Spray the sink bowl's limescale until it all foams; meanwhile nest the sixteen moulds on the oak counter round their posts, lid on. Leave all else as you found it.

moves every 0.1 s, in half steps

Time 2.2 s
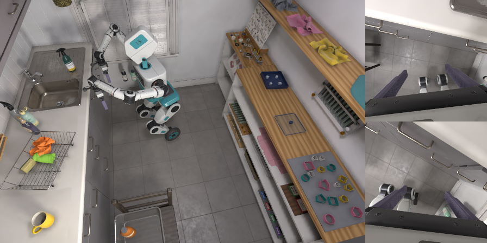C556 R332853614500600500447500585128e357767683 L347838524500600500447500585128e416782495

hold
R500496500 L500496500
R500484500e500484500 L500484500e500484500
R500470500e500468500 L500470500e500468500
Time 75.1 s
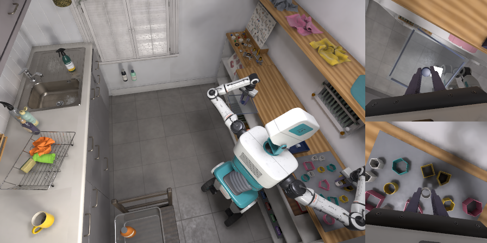C556 R787839359513599508548500412032e738782291 L636812511500600499573500432029e570778501

R452468601
R446486613
R446496615
R446500615e527494584
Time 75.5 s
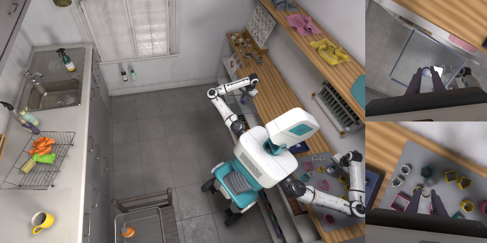C556 R776834383513599507548499412032e746780307 L636812511499600499573500432029e570778501

R444502617e523488594
R444500617e517492598
R444500615
R446500615
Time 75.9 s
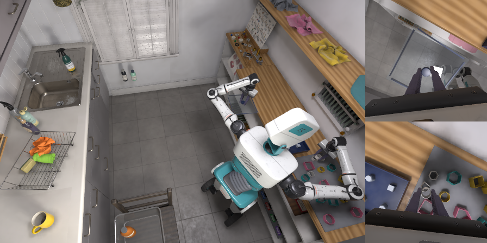C556 R764834408513599507548499412032e749779330 L636812511499600499573500432029e570778501

R446500615
R444500615
R444500615
R446500615
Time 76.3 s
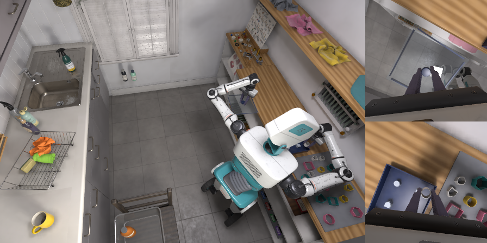C556 R752835433513599506548499412032e746778355 L637812511499600500573500432029e570778501

R450504607
R457508593
R467512574
R477512550
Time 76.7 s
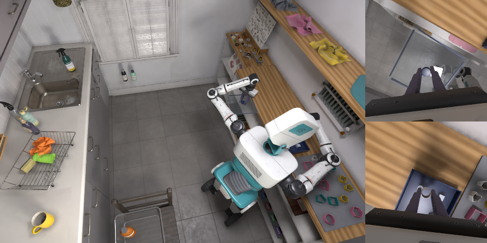C556 R742836454513599506548499412032e736777375 L636812511499600499573500432029e570778501

R488510528
R496504512
hold
hold
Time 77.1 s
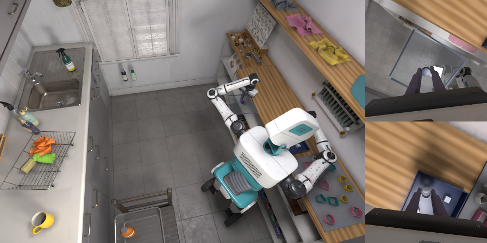C556 R740837458513599507548500412032e734778378 L637812511500600499573500432029e570778501

hold
hold
R502516498
R502530498
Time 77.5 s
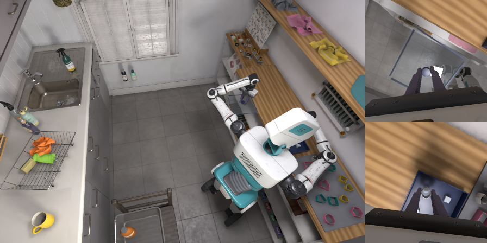C556 R740839457513599507548500412032e734778378 L636812511500600499573500432029e570778501

R502536498
R500532500
R498530500
R498526500
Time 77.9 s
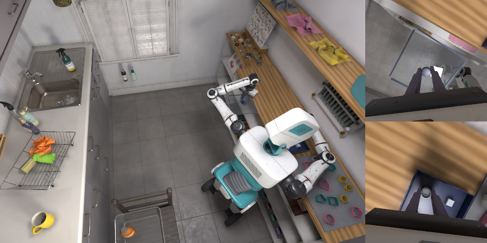C556 R741846457513599507548500412032e734782377 L636812511500600499573500432029e570778501

R500516500
hold
hold
hold
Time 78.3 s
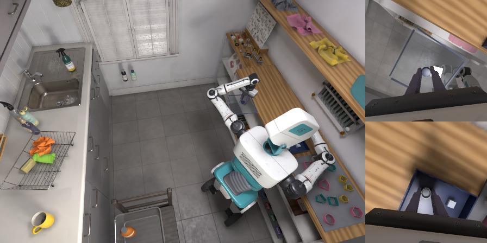C556 R741848457513599507548500412032e734783377 L636812511500600499573500432029e570778501

R500500500500500500510
R500500500500500500509
hold
hold
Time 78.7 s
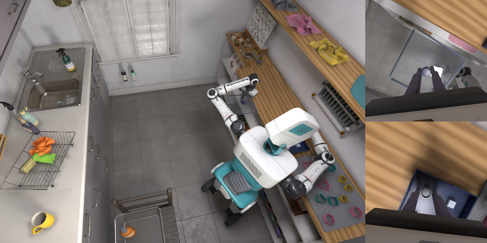C556 R741848457513599507548500412042e734783377 L636812511500600499573500432029e570778501

hold
hold
R500482500
R500452500
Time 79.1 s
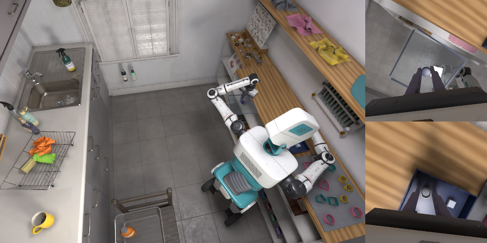C556 R741847457513599507548500412041e734782377 L637812511499600499573500432029e570778501

R516436480500502502500
R543442447498510504500
R565460421496516506500
R573482409496516508500
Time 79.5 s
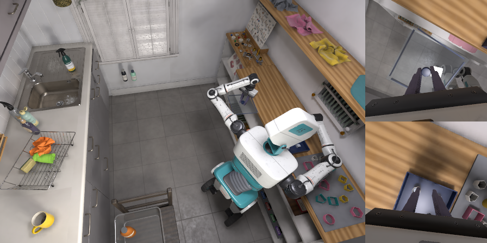C556 R747836450512599506544500410041e739777369 L636812511500600499573500432029e570778501

R577494405496516508500
R577500403496518508500
R577502403498518508500
R575502405498518508500
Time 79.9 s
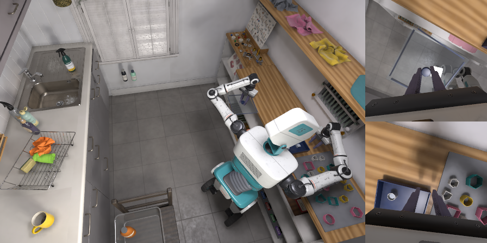C556 R766834427506600502530501405041e746777352 L636812511500600499573500432029e570778501

R569504413496518508500
R561510427496514506500
R547516443498510504500
R533516460500508504500
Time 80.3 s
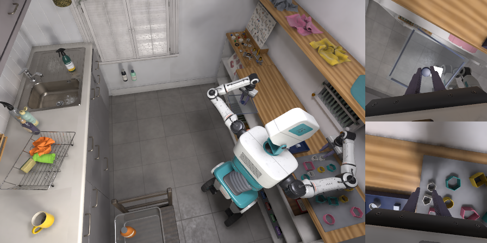C556 R779836411501600500520500402041e749779342 L636812511500600499573500432029e570778501

R518510476500506502500
hold
R502500498
hold
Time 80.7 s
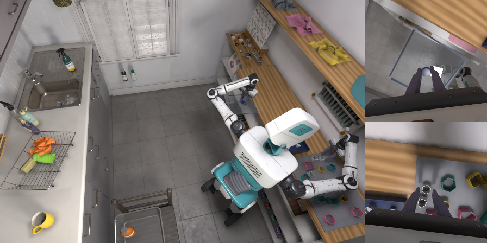C556 R782838407500600500517501401041e749779340 L636812511500600499573500432029e570778501

hold
hold
R498522500498500500500
R498542498
R500546498
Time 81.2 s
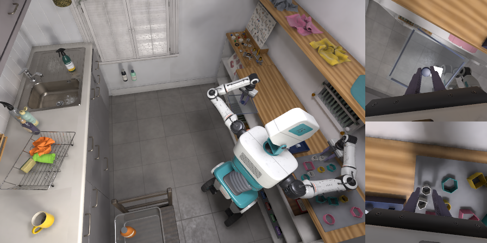C556 R781842407500600499517499402041e749781340 L636812511500600499573500432029e570778501

R500538500
R500522500
hold
hold
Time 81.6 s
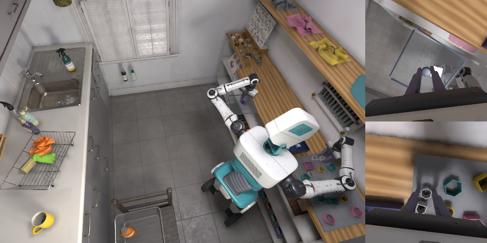C556 R781847407500600499517500401041e749784340 L636812511500600499573500432029e570778501

hold
R500500500500500500488
hold
hold
hold
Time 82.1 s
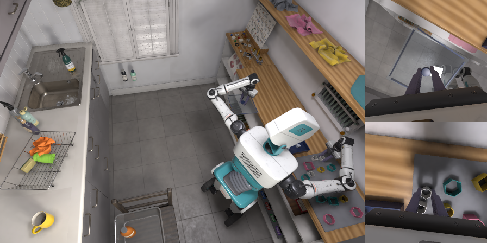C556 R781847407500600499517500401032e749784340 L636812511500600499573500432029e570778501

hold
hold
R498482500500500500496
R498454500
R476440510
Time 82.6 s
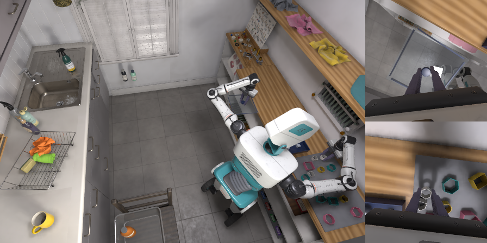C556 R781841407500600500517500401032e749782340 L637812511499600499573500432029e570778501

R438444523500498500500
R407462535
R393482540500498500500
R387496542
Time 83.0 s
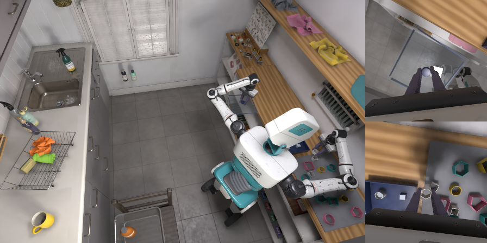C556 R760834415501600500519499402032e749778341 L636812511499600499573500432029e570778501

R385500542500498502500
R385500542500496502500
R387502542
R399506538502498502500
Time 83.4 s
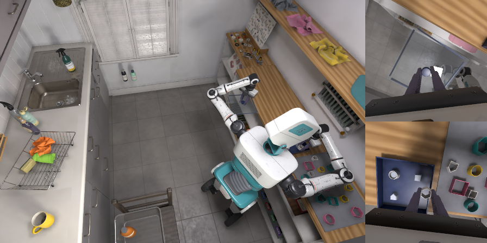C556 R736834424501600500520499402032e747779350 L636812511499600499573500432029e570778501

R413512533502498502500
R434516525
R454514517
R474510510500498500500
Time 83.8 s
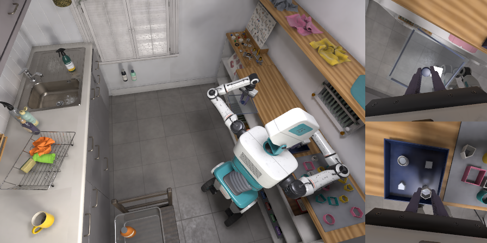C556 R723837429501600500521500402032e745780357 L636812511499600499573500432029e570778501

hold
hold
R500500500
hold
hold
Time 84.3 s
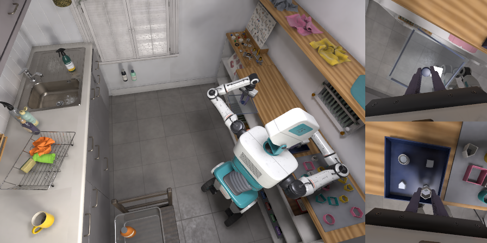C556 R722838429501600500522500402032e745780358 L636812511500600499573500432029e570778501

R502514500
R502530502500502502500
R502536500
R502532500
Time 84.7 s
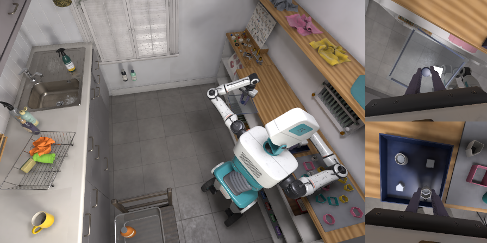C556 R723844429500600500521500402032e745783358 L637812511500600499573500432029e570778501

R500530500
R500526500
R500516498
hold
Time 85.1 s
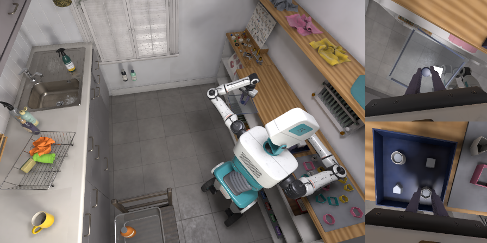C556 R722848429500600500521500402032e745786358 L636812511500600499573500432029e570778501

hold
R500502500500500500510
R500502500500500500507
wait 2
R500494500
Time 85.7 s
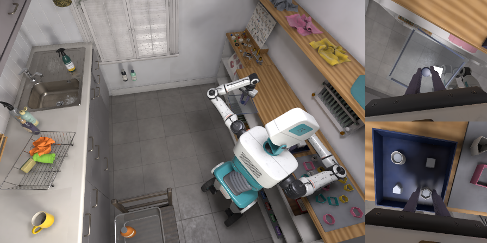C556 R723848429500600500521500402039e745786358 L637812511500600499573500432029e570778501

R500462498
R506432488
R525434448500502500500
R545454405500504500500
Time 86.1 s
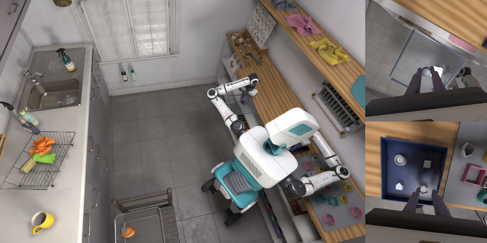C556 R724839427500600500521500402039e746781353 L636812511500600499573500432029e570778501

R556476383500506500500
R558492377498506500500
R558500375498506500500
R558504377498508500500
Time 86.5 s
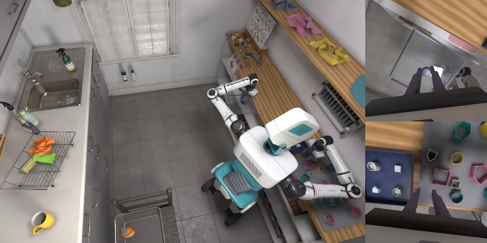C556 R737834399500600501516501401039e749781325 L636812511500600499573500432029e570778501

R552508389498506500500
R543512407498506502500
R533516430
R523514454498502500500
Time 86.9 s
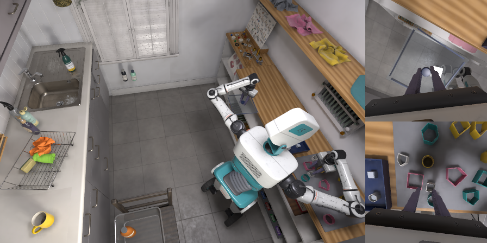C556 R747837378499600501512501401039e744783304 L636812511500600499573500432029e570778501

R510508478
hold
hold
hold
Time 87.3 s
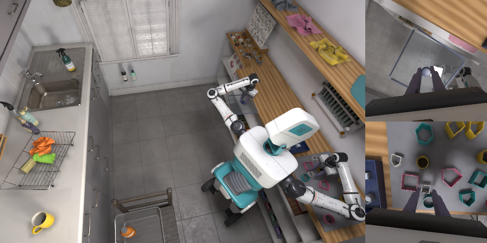C556 R748838376500600500511500401039e743783301 L636812511500600499573500432029e570778501

hold
R502522502500502500500
R502542502
R500546500
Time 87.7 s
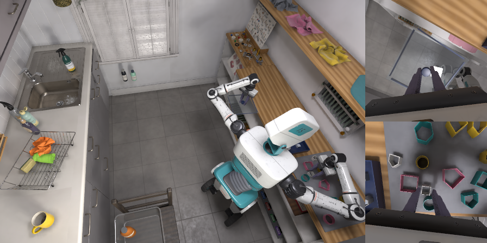C556 R749842376500600500511500401039e743785302 L636812511500600499573500432029e570778501

R500538500
R500522500
hold
hold
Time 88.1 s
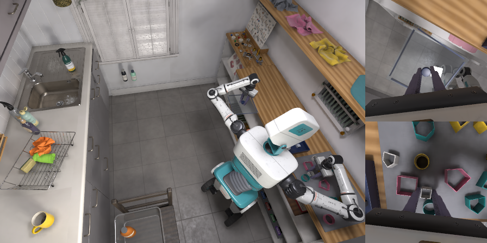C556 R749847376500600500511500401039e743787301 L636812511500600499573500432029e570778501

hold
R500500500500500500490
hold
hold
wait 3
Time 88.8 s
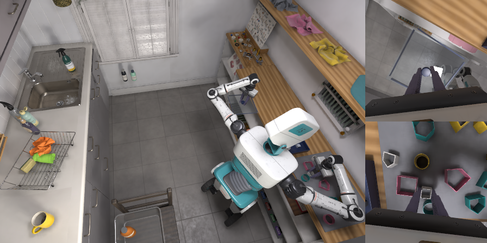C556 R749848376500600500511500401032e743787301 L636812511500600499573500432029e570778501

R500480502
R500446504500500500496
R499434534500498498500
R495446582500496500500
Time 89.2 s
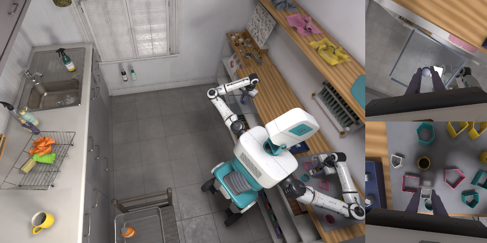C556 R749838379500600500511500401032e745784305 L636812511500600499573500432029e570778501

R494468618500494500500
R494486632500492500500
R494498634500492498500
R494502634502492498500
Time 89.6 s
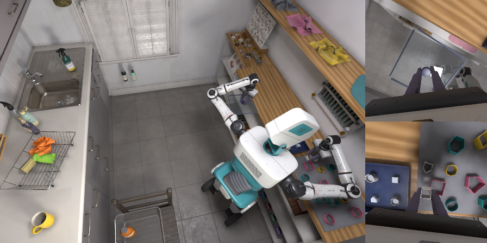C556 R747834406500600499516499401032e749782333 L637812511499600500573500432029e570778501

R494506626502494498500
R494512612502494498500
R497516588
R499518560504496498500
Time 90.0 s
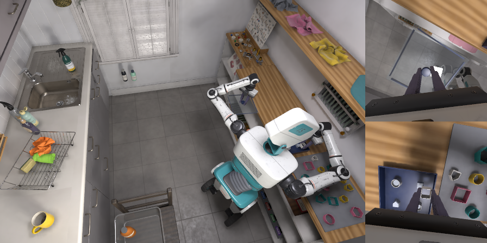C556 R745836430500600499520499402032e745781357 L636812511499600499573500432029e570778501

R501514534
hold
hold
R500500500
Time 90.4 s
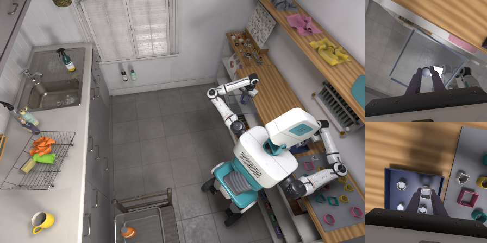C556 R745838434501600500522500402032e744782360 L636812511500600499573500432029e570778501

hold
hold
hold
R500516498
R500530498500502502500
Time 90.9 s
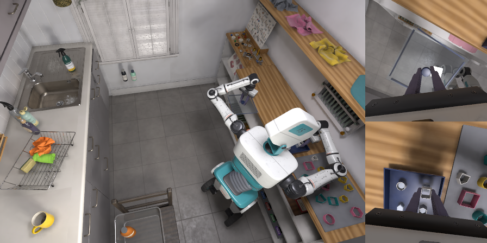C556 R745840434501600500521500402032e744782360 L636812511500600499573500432029e570778501

R500536500
R500532500
R500530500
R500528500
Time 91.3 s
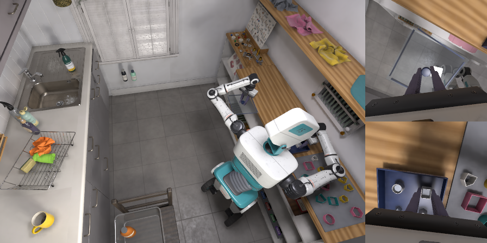C556 R745846434500600500521500402032e744786359 L636812511500600499573500432029e570778501

R500516500
hold
hold
R500500500498500500510
R500500500498500500509
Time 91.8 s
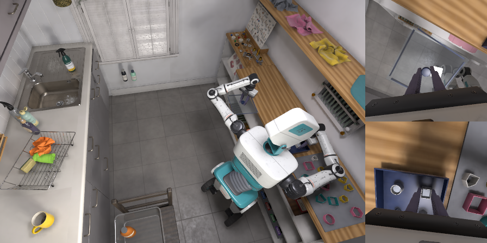C556 R745848434500600500521500402032e744787360 L636812511500600499573500432029e570778501

R500500500500500500500
hold
hold
hold
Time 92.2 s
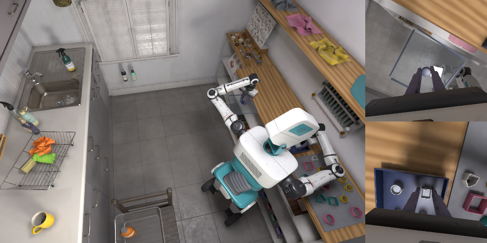C556 R745848434500600500521500402041e744787360 L636812511500600499573500432029e570778501

R500484500
R500456498
R514438482500504500500
R539438451500512500500
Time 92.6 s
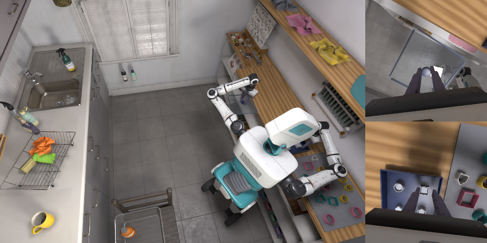C556 R748839432500600500518500402041e744783359 L636812511500600499573500432029e570778501

R561456427500518500500
R571480413500522500500
R567500415500522500500
R557512427498518500500
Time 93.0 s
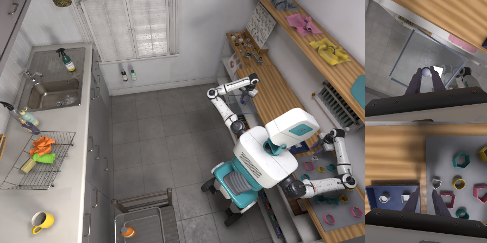C556 R762835414500600500503500400041e749781342 L637812511500600499573500432029e570778501

R545516445498514500500
R531514462498510500500
R518510478500506500500
hold
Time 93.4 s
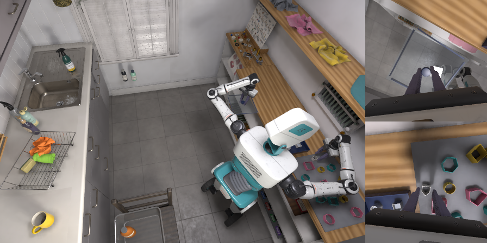C556 R768838407500600500496500400041e749782335 L636812511500600499573500432029e570778501

R502500498
hold
R500500500
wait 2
R498522502
R498542502
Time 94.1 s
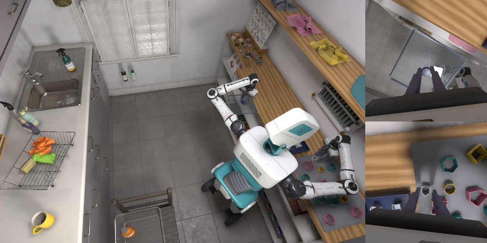C556 R768839407500600500496500400041e749783335 L636812511500600499573500432029e570778501

R500548500
R502538500
R500522500
hold
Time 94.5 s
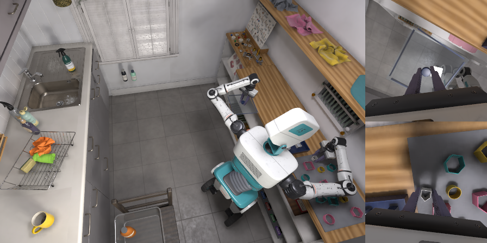C556 R768847407500600500496500400041e749787335 L637812511500600499573500432029e570778501

hold
hold
R500500500500500500489
hold
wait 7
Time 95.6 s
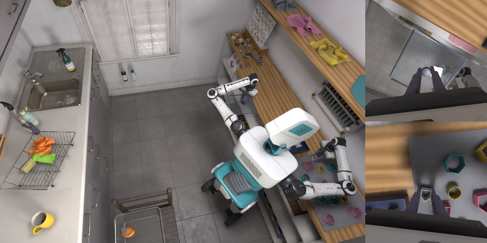C556 R768848407500600500496500400032e749787335 L636812511500600499573500432029e570778501

R500500500500500500496
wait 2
R500482500
R500450500
R492438508500512500500
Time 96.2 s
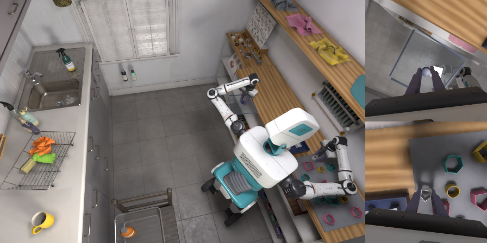C556 R768843407500600500496500400032e749785335 L637812511499600499573500432029e570778501

R478452518500534500500
R470472526500550500500
R466482529500554500500
R466488529500554500500
